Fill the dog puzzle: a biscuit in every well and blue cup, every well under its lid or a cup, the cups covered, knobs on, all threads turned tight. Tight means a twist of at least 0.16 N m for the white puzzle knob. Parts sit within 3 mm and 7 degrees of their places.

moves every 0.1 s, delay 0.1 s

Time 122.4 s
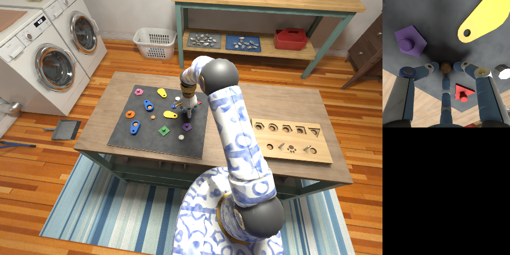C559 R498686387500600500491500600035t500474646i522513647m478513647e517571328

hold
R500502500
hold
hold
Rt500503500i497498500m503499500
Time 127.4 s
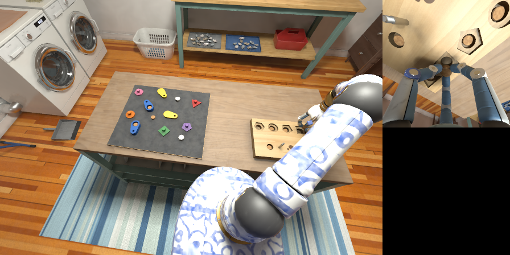C559 R646675358500600500486501599019t500482646i515509646m485509647e596572309

R500505500
R499509499
R499512499
R500512499
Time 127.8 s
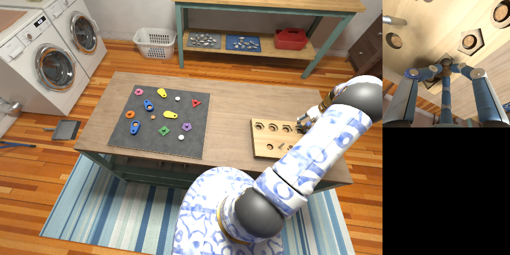C559 R645678358500600499486501599019t500482646i515509646m485509647e596573310

R500510500
R500508500
hold
Ri493495497m508495496
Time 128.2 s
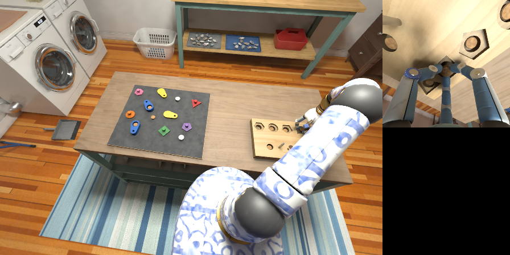C559 R645681358501600500486501599019t500482646i515509646m485509647e597575310

hold
R500501500500499501500
hold
hold
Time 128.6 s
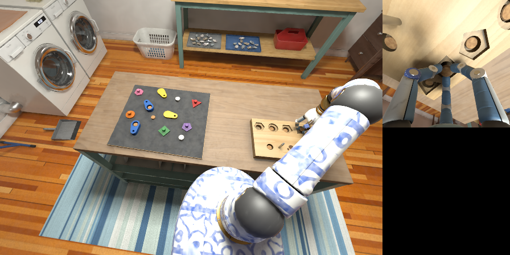C559 R645681358500600499485500599019t500482646i516508646m485509647e597575310

Rt500505498i494496497m506496497
Rt500502499i498499499m502499499
Rt500499500i501500500m499500500
Rt500499500i501501500m499501500
Rt500498500i502501500m499501500
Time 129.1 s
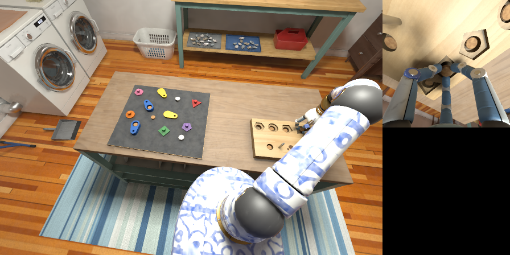C559 R645681358500600500485500599022t500481646i517509647m484509647e597575310

Rt500498500i502501500m498501500
Rt500497500i503501500m497501500
Ri502502500m497502500
Rt500498500
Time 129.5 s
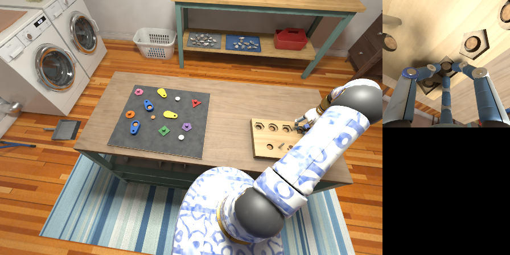C559 R645681358500600500486500599029t500478646i520511647m481511647e597575310

hold
R500500500
R500497500
R500494500
R500491500
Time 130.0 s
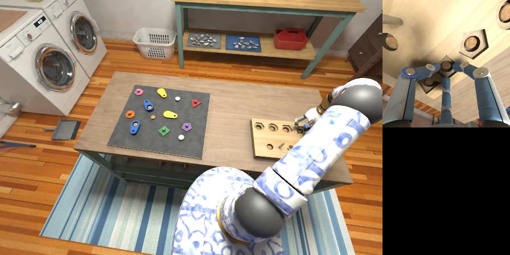C559 R645680358500600500486500599030t500477646i520512647m480512647e597574310

R500491500
R500494500
hold
hold
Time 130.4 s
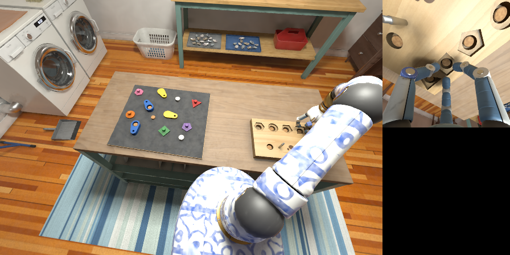C559 R645677358500600500486500599031t500477646i520512647m480512647e596572309

hold
R492497501t500498500i502501500m498501500
R482492502
R468493504
R456496505
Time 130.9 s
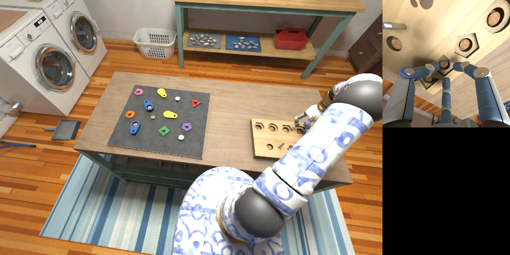C559 R642675358500600500486500599033t500475647i521512647m479512647e594569309

R449499506
R446500506
R446501506500499500500
R446501506
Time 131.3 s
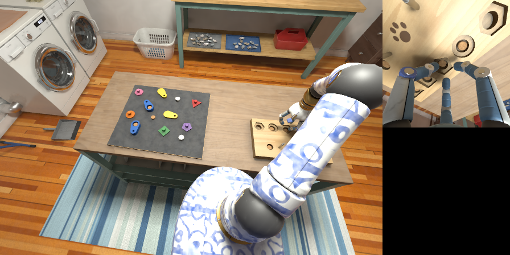C559 R621674361500600500486500599035t500475647i522513647m478513647e583560310

R445501507
R446501507
R446502506
R446502506500499501500
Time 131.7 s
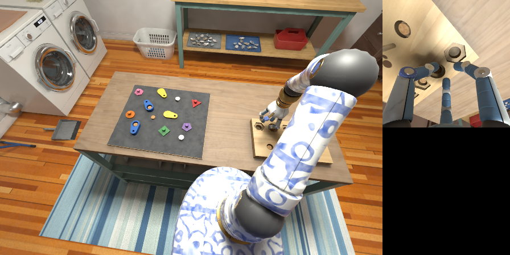C559 R594674364501600500485500599035t500475647i522513647m478513647e568553313

R446502507
R445502506
R445502506
R446502506
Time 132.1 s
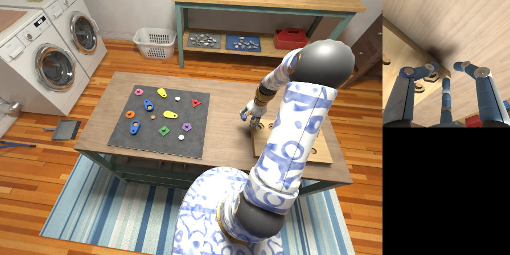C559 R570674367501600501484500599035t500475647i522513647m478513647e556551314

R446503506499499501500
R446502507
R446502507
R445502506
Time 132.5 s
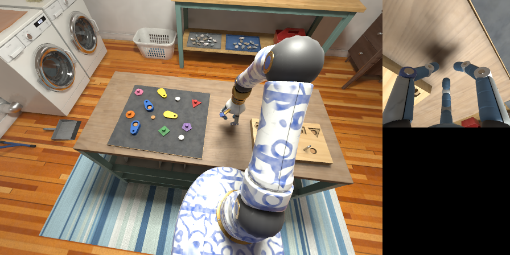C559 R550675369500600500483500599035t500475647i522513647m478513647e547551316

R446503506
R446503507
R446503507
R446502506500499501500
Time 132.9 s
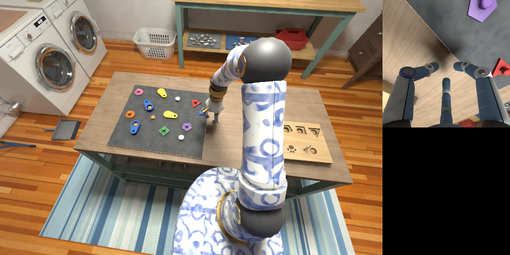C559 R523675372501600500483501599035t500475647i522513647m478513647e531554319

R446502506
R446503506
R446503507
R446502507501499500500e469513500
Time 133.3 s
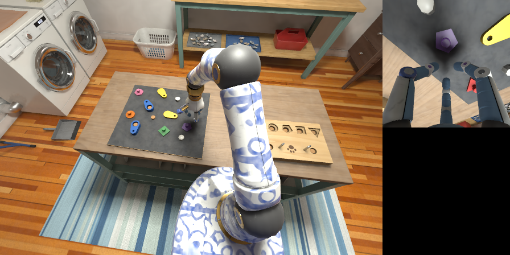C559 R502676375500600499482501598035t500475647i522513647m478513647e522558320

R447503506e469515499
R446504506
R446504507
R447503507
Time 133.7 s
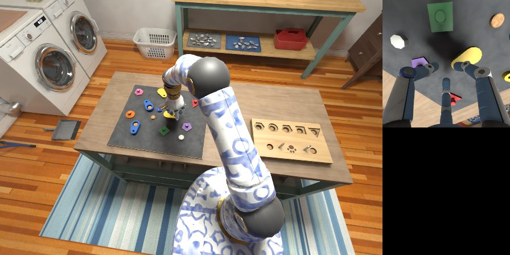C559 R479677378501600500482500598035t500475647i522513647m478513647e509566320

R447504506500499501500
R449506506
R459509505
R472510504
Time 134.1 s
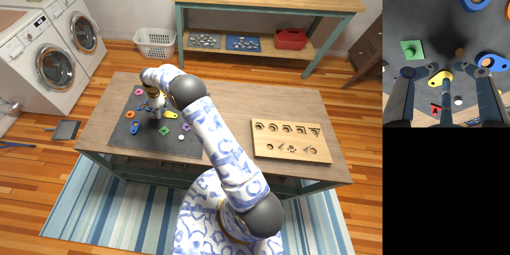C559 R456678381501600499481501598035t500475647i522513647m478513647e497580322

R486507503
hold
R500501500
hold
